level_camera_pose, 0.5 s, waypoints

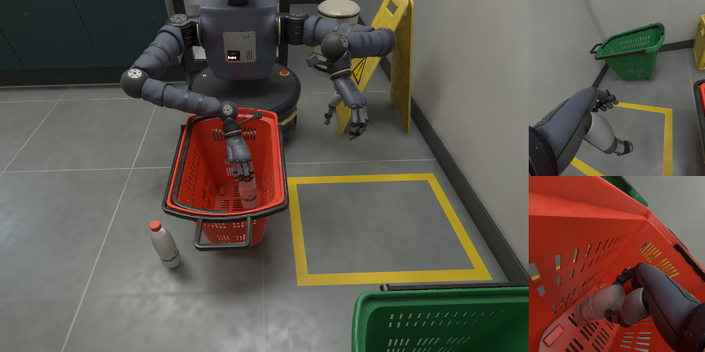R -76 782 750, 5 99 -13, 33 -14 -93, 45, tips 15 16 124, 21 76 126, 4 76 126, -12 69 122, -28 88 110. L 210 550 706, -16 97 -19, -63 5 78, 78, tips 15 0 124, 21 -93 125, 4 -93 125, -12 -94 122, -28 -95 107. Camera 1004, -1 73 68, 100 2 0
R481696438505599487533486407045t500500500i500500500m500500500r500500500l500500500 L552637426484597481437505578078t500500500i500500500m500500500r500500500l500500500

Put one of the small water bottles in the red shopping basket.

R481699438505599487533486407030t501517497i500490498m500494498l500501500 L552637427484597481437505578078l500499500
